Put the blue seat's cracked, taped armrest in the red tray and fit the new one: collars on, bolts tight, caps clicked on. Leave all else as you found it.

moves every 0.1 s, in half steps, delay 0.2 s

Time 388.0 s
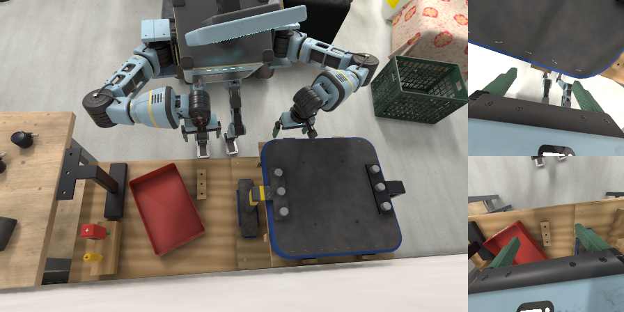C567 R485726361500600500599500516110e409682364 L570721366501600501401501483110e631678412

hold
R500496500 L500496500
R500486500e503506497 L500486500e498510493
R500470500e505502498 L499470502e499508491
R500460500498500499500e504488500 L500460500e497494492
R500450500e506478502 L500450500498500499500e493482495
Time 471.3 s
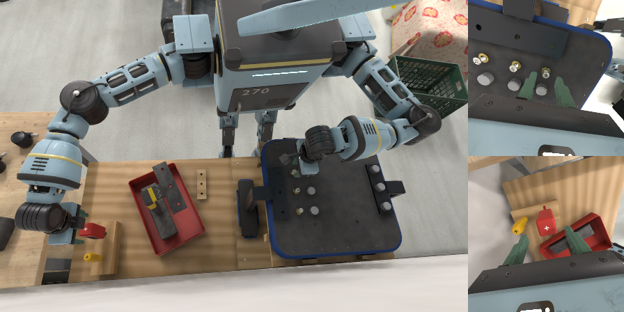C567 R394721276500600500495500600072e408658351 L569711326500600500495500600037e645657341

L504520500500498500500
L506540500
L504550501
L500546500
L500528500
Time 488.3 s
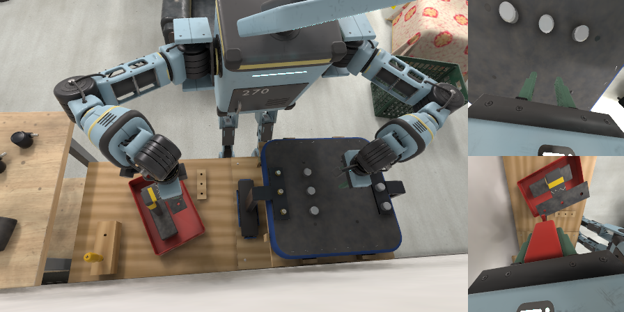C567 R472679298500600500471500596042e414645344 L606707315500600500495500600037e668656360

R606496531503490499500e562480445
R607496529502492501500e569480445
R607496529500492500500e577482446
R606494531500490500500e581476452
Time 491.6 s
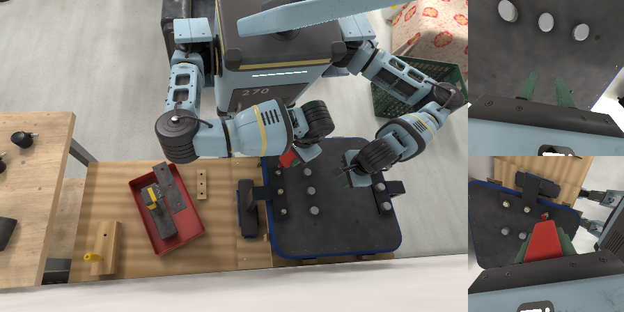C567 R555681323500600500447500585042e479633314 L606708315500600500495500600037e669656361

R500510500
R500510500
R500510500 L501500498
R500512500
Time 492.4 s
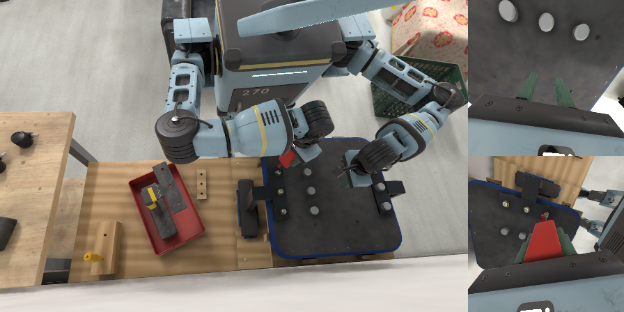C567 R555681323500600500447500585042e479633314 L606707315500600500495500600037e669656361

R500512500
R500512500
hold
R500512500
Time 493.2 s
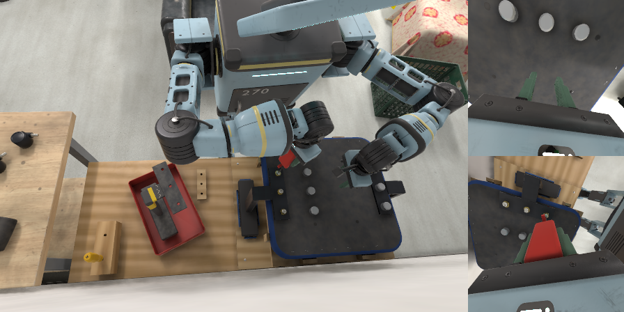C567 R555682323500600500447500585042e479634314 L606707315500600500495500600037e669656361

R500512500
hold
hold
hold
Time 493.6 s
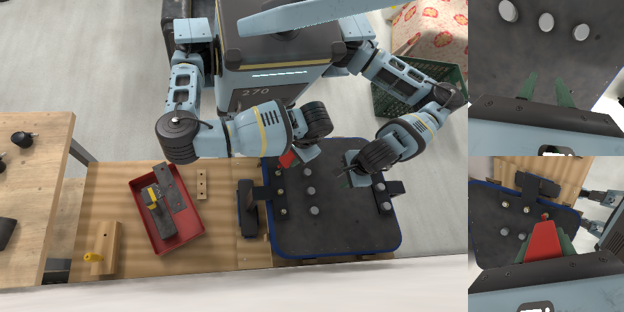C567 R555682323500600500447500585042e479634314 L606707315500600500495500600037e669656361

hold
hold
hold
hold
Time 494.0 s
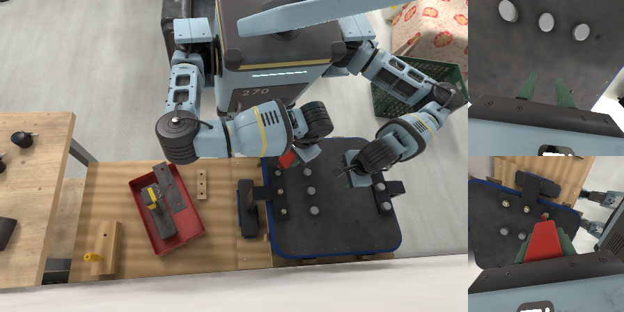C567 R555682323500600500446500584042e479634314 L606707315500600500495500600037e669656361

hold
hold
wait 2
R501490498
R501472492
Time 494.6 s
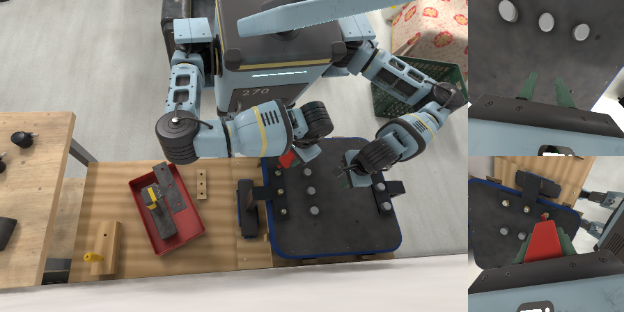C567 R555682323500600500445500584042e479634314 L606707315500600500495500600037e669656361

R501466464
R503464431e502486505
R504470407e507486505
R507492417e513498501
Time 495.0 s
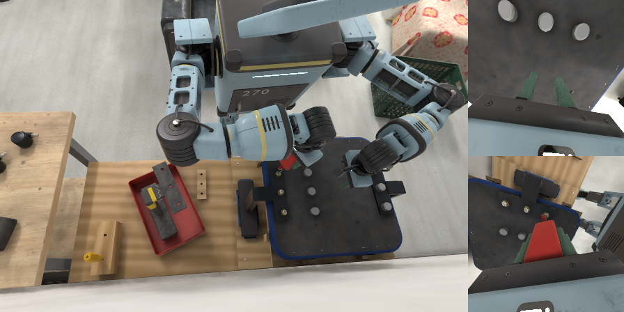C567 R555680319499600504446496584042e479635314 L607707315500600500495500600037e669656360

R503502448e510506497
R501498481
hold
hold
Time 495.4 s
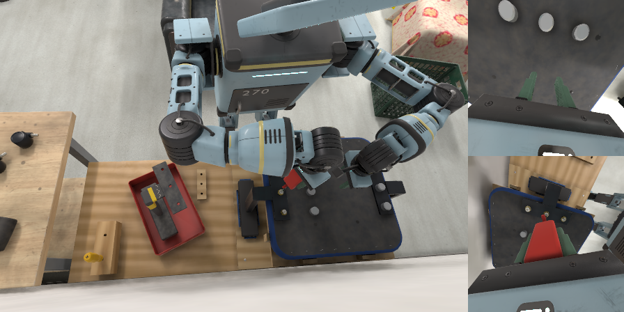C567 R556678304500600500447499585042e481634314 L607708315500600500495500600037e669656361

hold
hold
R501500498
hold
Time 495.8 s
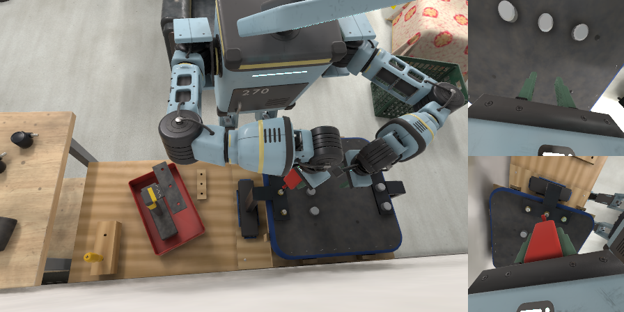C567 R556677305500600500447500585042e480633314 L606707315500600500495500600037e669656361

hold
hold
R499504502
R498512506
R498520506
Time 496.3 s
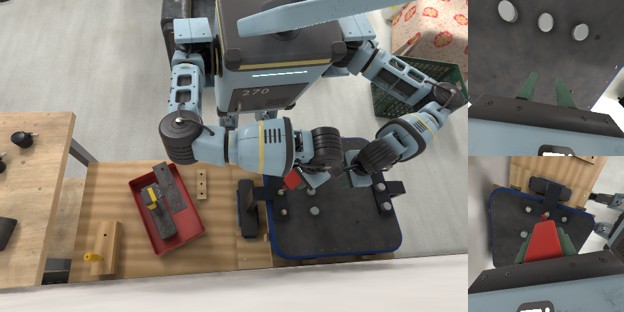C567 R556678304500600500447500585042e481634314 L606707315500600500495500600037e669656361

R499524504
R500516500
hold
R501516498
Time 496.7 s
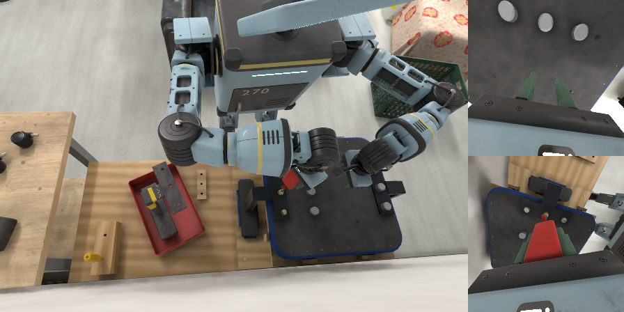C567 R556680305500600500447500585042e480635314 L606707315500600500495500600037e669655361

hold
hold
hold
R500516500
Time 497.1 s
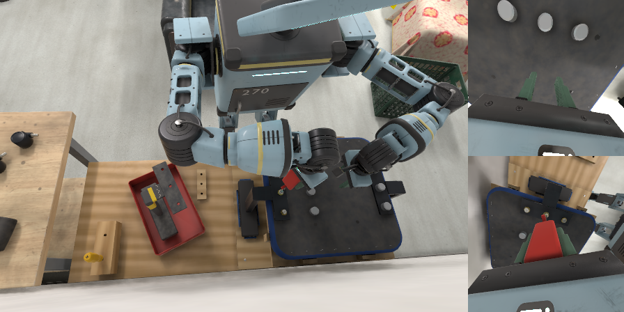C567 R556681305500600500447500585042e480635314 L606708315500600500495500600037e669656361

R500516500
hold
R498516499
R500516500
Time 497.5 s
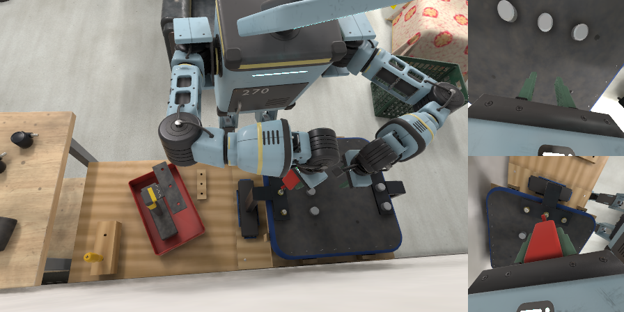C567 R556681305500600500447500585042e480636314 L606708315500600500495500600037e669656361

R500516500
hold
R498516499
R500516500
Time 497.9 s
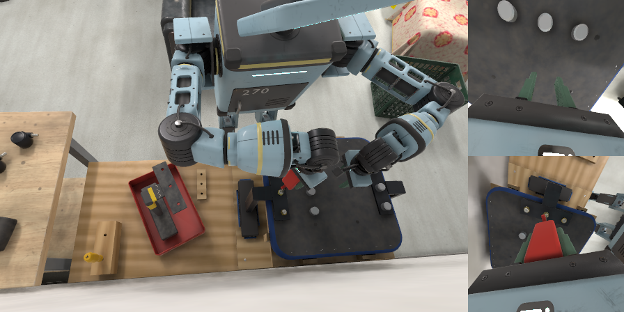C567 R556681305500600500447500585042e480636314 L606707315500600500495500600037e669656361

R500516500
R501516498
hold
R500516500
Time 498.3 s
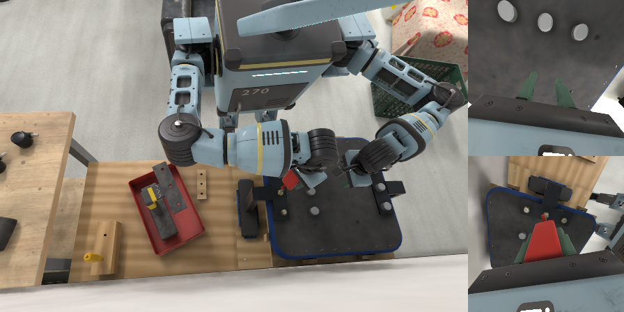C567 R556681305500600499447501585042e480636313 L606707315500600500495500600037e669656361

hold
hold
hold
R498514499
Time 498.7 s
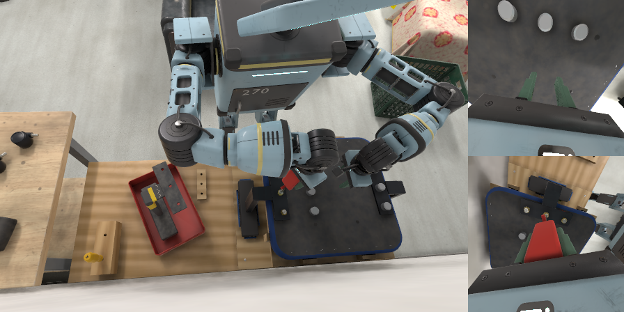C567 R556682305500600500447500585042e480636313 L606707315500600500495500600037e669656361

hold
hold
hold
hold
